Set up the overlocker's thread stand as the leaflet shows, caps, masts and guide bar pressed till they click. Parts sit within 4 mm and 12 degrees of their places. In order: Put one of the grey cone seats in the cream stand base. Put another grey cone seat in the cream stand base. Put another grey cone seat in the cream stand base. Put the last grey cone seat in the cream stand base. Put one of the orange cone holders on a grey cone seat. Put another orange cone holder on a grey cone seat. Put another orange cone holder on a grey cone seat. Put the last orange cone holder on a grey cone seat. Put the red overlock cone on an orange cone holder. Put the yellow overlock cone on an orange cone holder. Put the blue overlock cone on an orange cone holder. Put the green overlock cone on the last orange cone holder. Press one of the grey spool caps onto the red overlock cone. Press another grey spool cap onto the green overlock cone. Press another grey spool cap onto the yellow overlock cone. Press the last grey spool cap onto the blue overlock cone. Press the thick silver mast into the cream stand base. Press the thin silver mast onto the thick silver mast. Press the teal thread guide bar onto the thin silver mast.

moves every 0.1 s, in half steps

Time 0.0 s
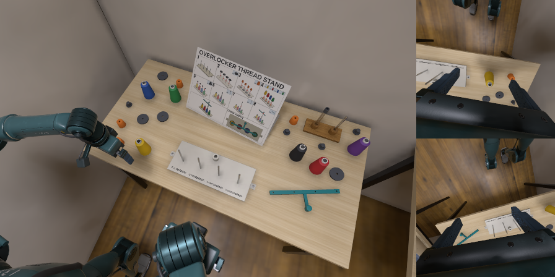C564 R480650251500600501411500546110e503591179 L410678323500600500412500547110e334633320

L500500500500500500461
L500498500500488500500
L500494500500468500500
L500490500499444501500
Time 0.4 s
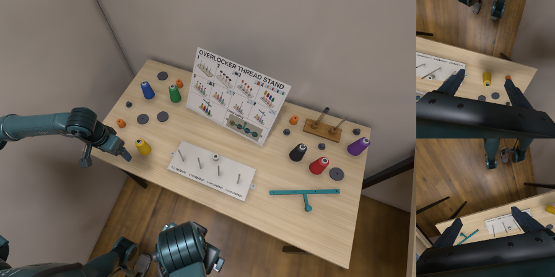C564 R480650251500600501411500546110e503591179 L410678323500600500408500538089e334633320

L500486500499422501500
L500484500497408500500
L501482499496404498500
L501482499493402498500
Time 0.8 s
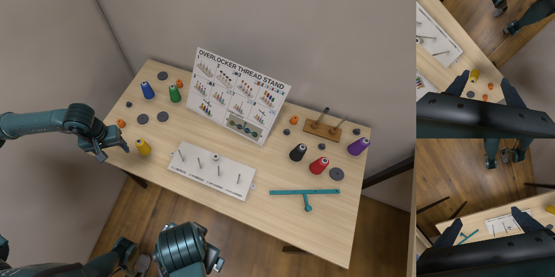C564 R480650251500600501411500546110e503591179 L410674322501600497405500469071e335631319

L503484500492402497500e489486497
L503484500490402493500
L503482500492402491500
L504482502492404488500
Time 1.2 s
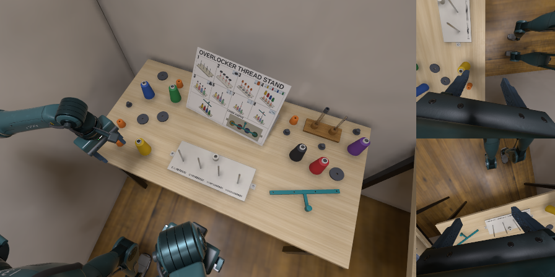C564 R480650251500600501411500546110e503591179 L410671322509599494447500415071e332629319

L506482503495402486500
L506484503496402482500
L504484504499404482500
L504482507502404479500e469486491
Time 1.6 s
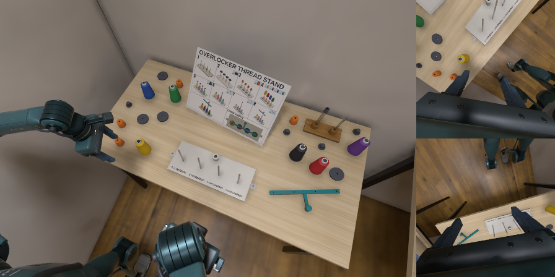C564 R480650251500600501411500546110e503591179 L411667323523597504514501401071e325628317

L504482510506402478500e475482491
L501482510510402479500e485478493
L500482511513404479500
L500482511516416482500
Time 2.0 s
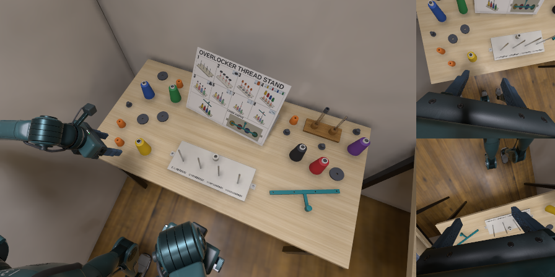C564 R480650251500600501411500546110e503590179 L412664325527593526568501427071e322624316

L498486507515434486500
L498492504510458493500
hold
hold
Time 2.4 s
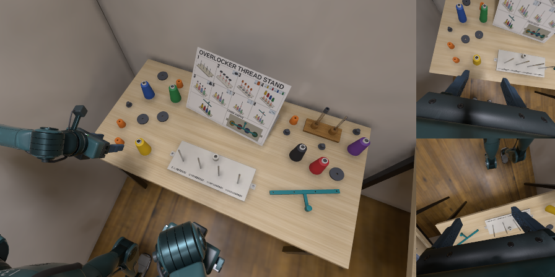C564 R481650251500600501411500546110e503590179 L411662326522588541588500453071e325621316

L500500500500500500500
hold
R507498502503506500500
R517496503506514500500
R530494505508524500500
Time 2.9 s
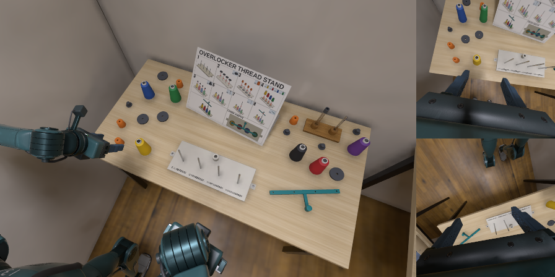C564 R482650252500600503414499550110e503591178 L411662326522588542588500453071e325621316

R544492505510532502500e501510475
R556488507514542503500e501514466
R568488505518550505500e503518459
R579488502521558505500e506524453 L500498500
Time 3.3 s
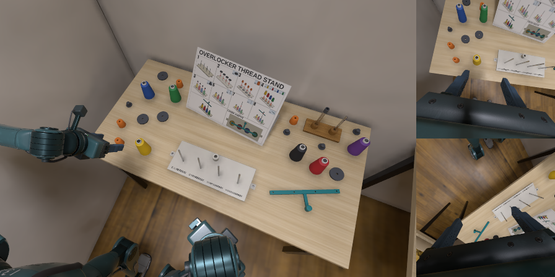C564 R495647253500599514435489575110e504594172 L411662326522588541588500453071e325622316

R588490497521566508500e506530453
R598494493522572512500e507538452
R605500489524576513500e508544451
R612508482525580518500e510550452
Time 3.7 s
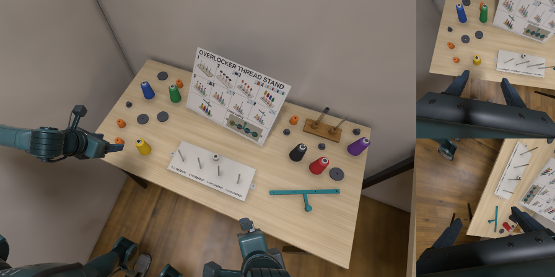C564 R516646251502595530483470594110e505602162 L411661326522588541588500453071e325622316

R612518476525582520500e510556455
R611530475523584525500
R607542476523582528500
R604556479522582529500e515570478
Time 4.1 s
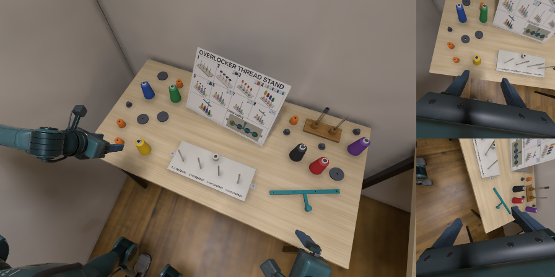C564 R539653246506589544544458579110e508614154 L411662326522588541588500453071e325622316

R595568481519580532500e517576486
R587578490517576533500e517576495
R575586498515572533500e518570508
R565590507512568533500e521564519
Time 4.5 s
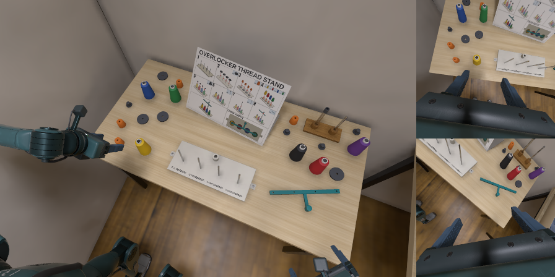C564 R554667245510586550583465544110e511630153 L411662326522588541588500453071e325622316

R553592516510564531500e521560525
R543590525508558529500e519556532
R534586533505554526500e519550540 Le499500499
R529576539504548521500e520540544
